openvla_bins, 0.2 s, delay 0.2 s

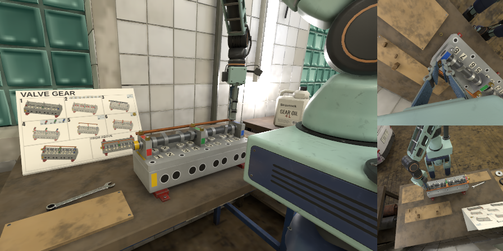R 175 -45 766, -2 96 27, -5 27 -96, 12. Base. Camera 1159, 2 -96 -27

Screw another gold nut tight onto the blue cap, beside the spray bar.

128 127 128 125 190 145 42 128 128 128
